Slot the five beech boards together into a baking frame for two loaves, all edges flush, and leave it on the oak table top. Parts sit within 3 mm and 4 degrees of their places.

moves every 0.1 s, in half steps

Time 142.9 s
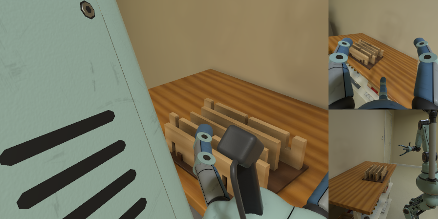C527 R529545308541506591586529459142t500418647i571541647m429541647e473468287

hold
B501502500
B503507500
B506514500
B510521500
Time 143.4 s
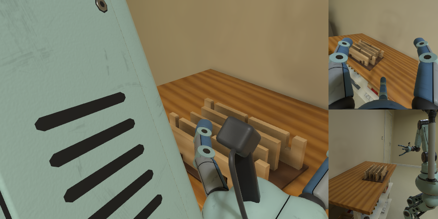C527 R529545312541506591586529459142t500418647i571541647m429541647e473468290

B513527500
B514531500
B515533500
B515533500
B514532500
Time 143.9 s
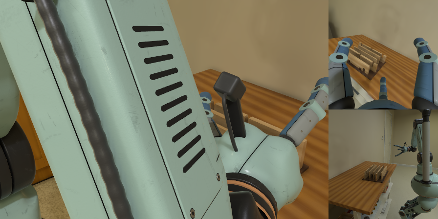C527 R531545329541506591586529459142t500418647i571541647m429541647e475468308

B513530500
B512525500
B509519500
B506513500
B503506500
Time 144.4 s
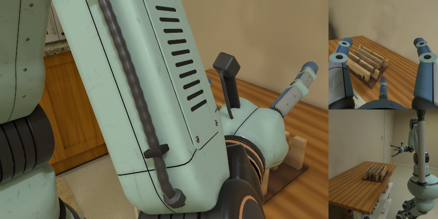C527 R533545343541506591586529459142t500418647i571541647m429541647e477468322

hold
hold
hold
hold
Rt500503500i497499500m503499500
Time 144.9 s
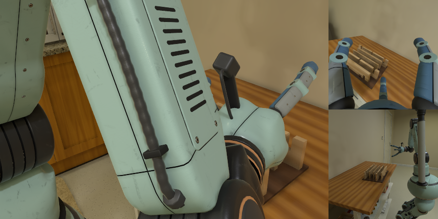C527 R533545343541506591586529459142t500418647i571541647m429541647e477468322

Rt500504501i493496502m507496502
Rt500525507i480489506m520489506
Rt500529507i480488505m520488505
Rt500529505i480488504m520488504
Rt500527501i487492501m513492501
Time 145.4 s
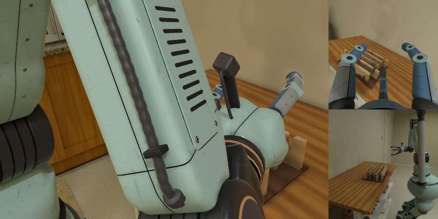C527 R533545343541506591586529459089t500452654i547527653m453527653e477468322

Rt500521499i490494499m510494499
Rt500516498i493496499m507496499
Rt500512496i494497498m506497498
Rt500511495i494497498m506497498
Rt500509495i495497498m505497498
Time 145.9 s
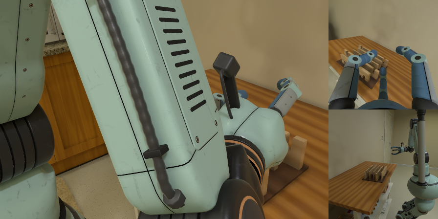C527 R533545343541506591586529459056t500476650i536521651m464521651e477468322

Ri495497497m505497497
Ri495497497m505497497
R502502507496498499500
R504504517491494496500i498499499m502499499
R509506531481488493500
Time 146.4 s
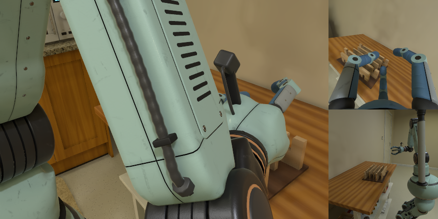C527 R534546345539510592588525460043t500481647i530517647m470517647e477468323

R512510541474484490500
R514512548469482490500
R515512551469482490500
R514512553470482488500
R515512551470482488500
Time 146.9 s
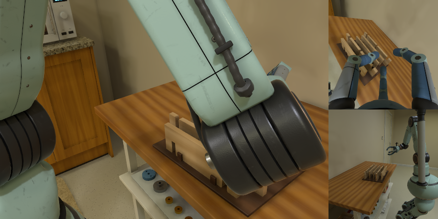C527 R537550359525532591596507472043t500481647i530517647m470517647e473465332

R514512553468482490500
R514510553468482488500
R514510553470482488500
R515512551470482488500
R514512553468482490500
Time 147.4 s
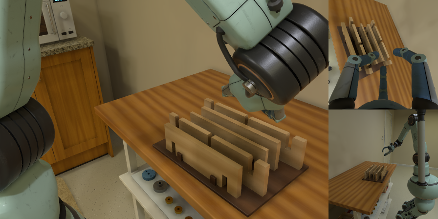C527 R541554373514555582599491489043t500481647i530517647m470517647e469463339

R513510554468482490500
R515510555468482488500
R514512553470482488500
R513512554470482488500
R513512554470482488500
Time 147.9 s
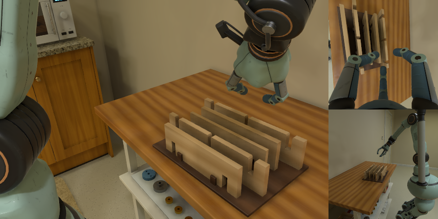C527 R544557387508576564597480511043t500481647i530517647m470517647e466462344

R513512554470480488500
R514512553470482488500
R513514554468482488500
R513512556470482488500
R513512556470482488500
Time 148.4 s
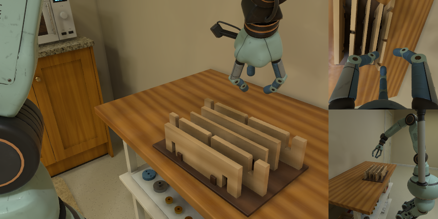C527 R548561401508591541591477534043t500481647i530517647m470517647e470464349

R513514556470482488500
R513518556469480490500
R515524555469480492500
R516538553467482496500
R515550549470484501500
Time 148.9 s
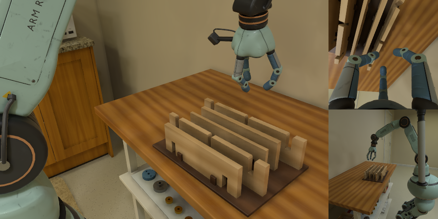C527 R551568414509598517583483553043t500481647i530517647m470517647e479470361

R515558538474488507500
R513560527479492511500
R508548514487496510500
R504532506493500506500
R502514501499500504500
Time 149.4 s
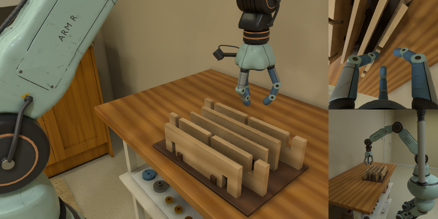C527 R554581420501600500580499560043t500481647i530517647m470517647e491482373

hold
R501500498500500500500
hold
hold
R494510500500502500500
R488520498
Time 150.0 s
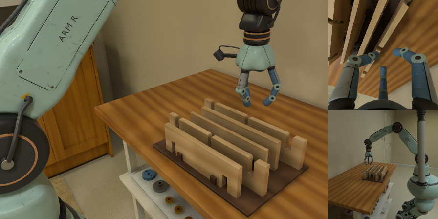C527 R554582420500600500580500560043t500481647i530517647m470517647e491482373

R484532498499502502500
R482540497499502502500
R487544499
R494542500
R498536499
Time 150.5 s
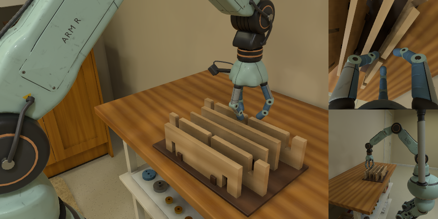C527 R550592419499600500581501559043t500481647i530517647m470517647e492484375

R500526500
R500514500
hold
hold
Rt500500499
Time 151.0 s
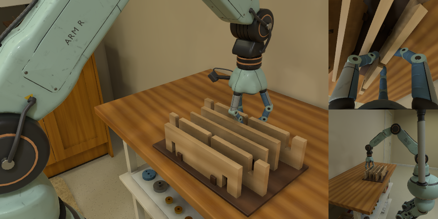C527 R550596419499600500581501559043t500481647i530517647m470517647e494486376

hold
hold
hold
Rt500508501i492495500m508495500
Rt500509501i490494500m510494500
hold
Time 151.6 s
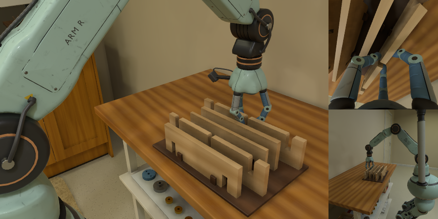C527 R550596419499600500581501559029t500487648i523514647m477514648e494486375

Rt500505499i494496499m507496499
Rt500508498i493494498m508494498
Rt500510496i491493496m509492496
Rt500512494i491491495m509490495
Rt500514493i492490495m507489495
Rt500515491i494489495m506487494
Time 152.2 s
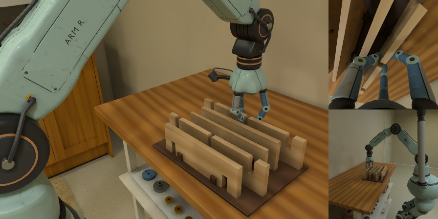C527 R550596419499600500581501559022t500488648i518513646m482513647e494486375

Rt500517490i495487495m504486494
hold
hold
R500490500500502500500
R502476501
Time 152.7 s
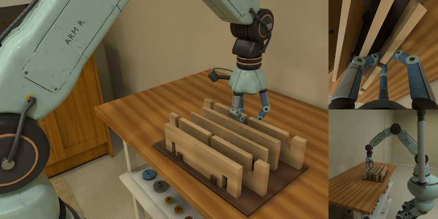C527 R550595419499600499581501559021t500488647i518512646m481512646e493485375

R502452501
R500432500
R497418503500498500500
R492416510500494500500
R477424526500484500500
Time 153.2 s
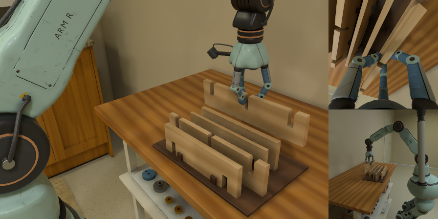C527 R550578420499600500580501560021t500487647i518512646m481512646e488479372

R463436541500474500500
R452462552500470500500
R447484559500466500500
R445496560500464500500
R445498558500464500500
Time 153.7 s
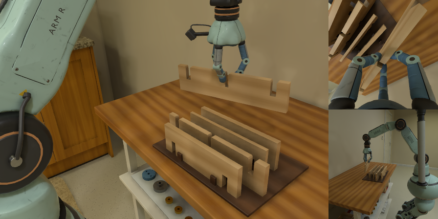C527 R537569434500600500560501580021t500487647i518512646m481512645e481477375

R445498560502464501500
R447498561502464501500
R445500560500464500500
R445500560500464500500
R445498558500464500500
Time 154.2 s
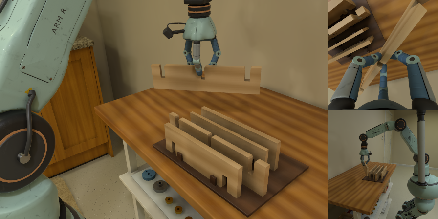C527 R522569451500600500529500596021t500487647i518512646m481512646e477478382

R445498558500464500500
R447500559502464501500
R447500559502464501500
R445498560500464500500
R443498559500464500500
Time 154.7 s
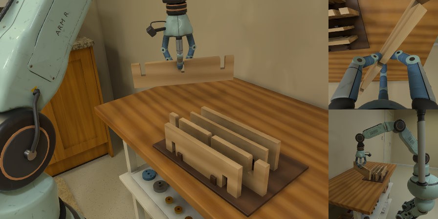C527 R508569466500600500496500600021t500487647i518512646m481512645e473482391

R444498562502464501500
R445500560502464501500
R445502558500464500500
R445504558500464500500
R445518558500464500500
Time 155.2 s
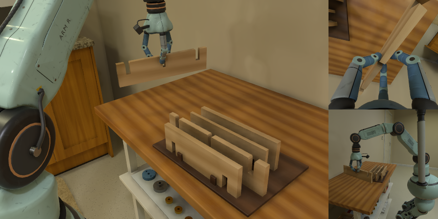C527 R493569483500600500462500593021t500487647i518512646m481512645e467489402

R451536554500468500500
R463558541502476501500
R474574529502484501500
R489574513502492501500
R497570503
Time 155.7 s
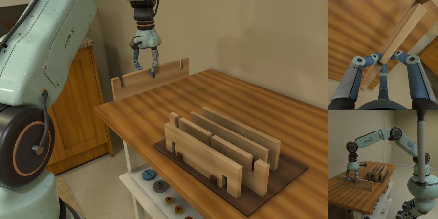C527 R484585493500600500444500583021t500487647i518512646m481512645e465499412

R501550498
R501530498
R498514499
hold
hold
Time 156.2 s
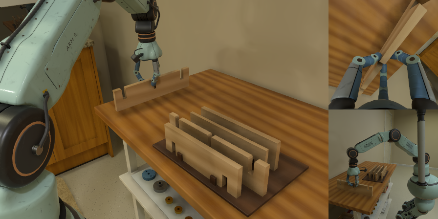C527 R483593493499600500444500583021t500487647i518512646m481512645e465501413

hold
hold
R500504500497498497500
R500512500493498495500
R499518502493500497500
R499518502493500497500
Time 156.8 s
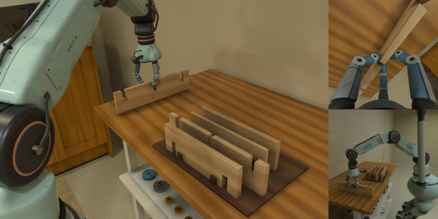C527 R484596493501600496444504583021t500487647i518512646m481512645e465504415

R500516500
R498512499
hold
R501502498t500504499i503499501m499500502
Rt500506498i504499502m498499503
R500502500t500508497i506498502m497499503
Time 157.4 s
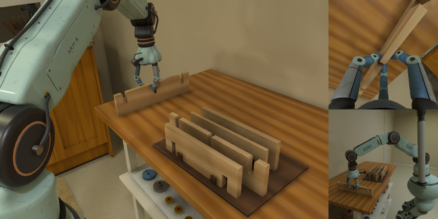C527 R484598493503600495444506582024t500487648i519513647m481513647e465506417

Rt500511496i506496502m497496502
Rt500513495i505493501m498494500
Rt500514493i503490499m499491497
hold
Rt500489499i506504500m494504500
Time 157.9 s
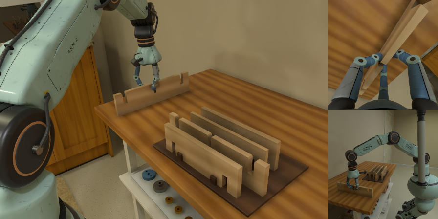C527 R483598493502600495444506583025t500489647i522514648m479514648e465506417

Rt500490498i511507501m489506502
Rt500490497i513508501m486509503
R500502500t500492500i506504500m494503501
Rt500498501i500499498m501499498
R500500500t500502502i496497498m503496497
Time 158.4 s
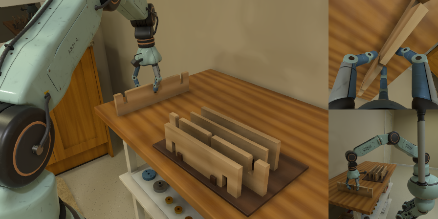C527 R483599493502600495444506582050t500476646i532520648m469520649e465506417

Rt500504501i497497499m502497498
Rt500503500
hold
hold
R500488500m500500499
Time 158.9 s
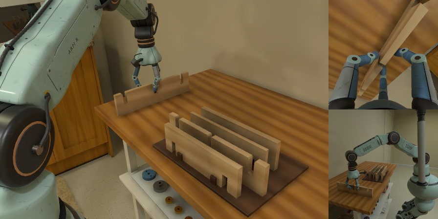C527 R483598493502600495444506582042t500480647i529517647m471517647e465506417

R500474500
R500452500
R501432498504500500500
R505418487512506496500
R511420472517512494500
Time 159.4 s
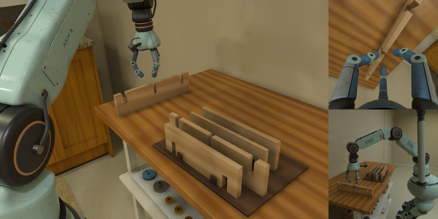C527 R484582491504600501446502584042t500480646i529517647m471517646e464497411

R518442453521520495500
R523468440521526495500
R527486435520528497500
R525494435522530498500
R526500433522530498500
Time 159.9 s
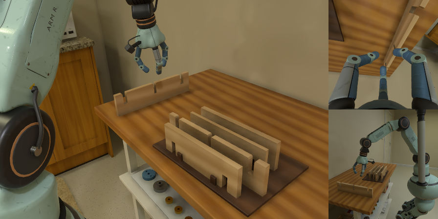C527 R491576475511597520469484594042t500480646i529517647m471517646e464478390

R526500433522530498500
R528500434522530498500
R527500431522530498500
R528500427519532501500
R531500424514534503500
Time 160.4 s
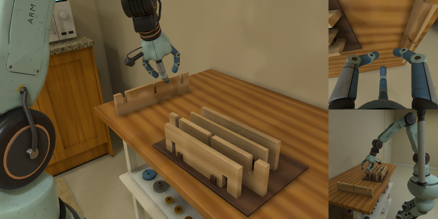C527 R498576459519592534494467594042t500480646i529517647m471517646e463467371

R534500423509534505500
R534500423503534508500
R533500425498536510500
R533500427493534512500
R531500431490532515500
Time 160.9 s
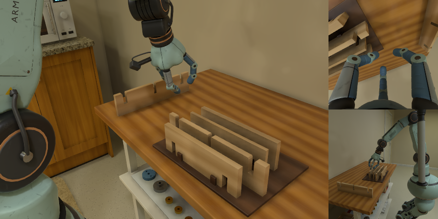C527 R508576436521594528529466590042t500480646i529517647m471517646e461463360

R530500432487532516500
R532498435485532518500
R532498435485532518500
R532500435485532516500
R532502435485532516500
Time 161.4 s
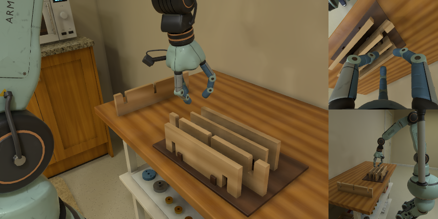C527 R515576418512599511559484579042t500480646i529517647m471517646e463463357

R532502435487532516500
R530504434488532515500
R528510438489530513500
R526518444492526510500
R516522463495516507500
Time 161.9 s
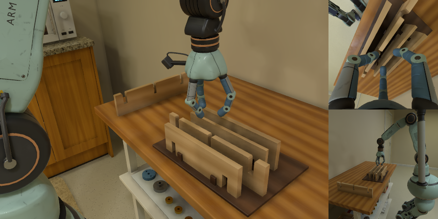C527 R523578401501600501579499561042t500480646i529517647m471517646e468464356

R507520481497508503500
R502514494
hold
hold
hold
hold
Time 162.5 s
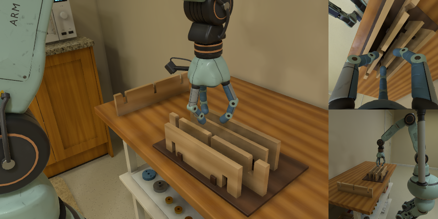C527 R523581400500600500580500560042t500480646i529517647m471517646e470465357

R500510500
R500522500500502500500
R500534500
R502544501
R502548501
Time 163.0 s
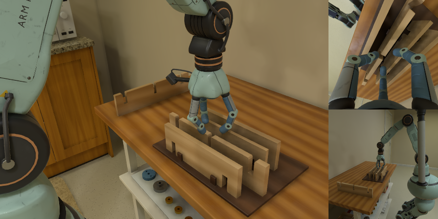C527 R523589400500600500581500559042t500480646i529517647m471517646e473467360

R500542500
R498534499
R498526499
R500514500
hold
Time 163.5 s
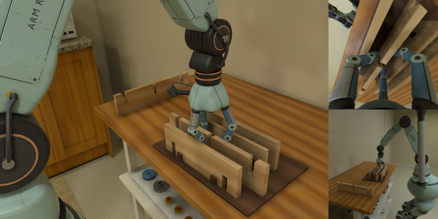C527 R523596400500600500581500559042t500481646i529517647m471517646e477470363

hold
hold
hold
Rt500510500i490494499m510495500
hold
hold
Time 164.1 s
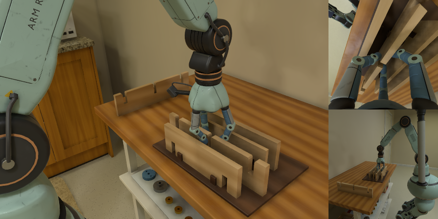C527 R523596400500600500581500559028t500487647i522514647m478514647e477470363

Rt500505500i495496500m506496500
Rt500508498i493494499m507493499
Rt500510497i492492498m508491498
Rt500512494i492490496m508489496
Rt500513492i492489495m507487494
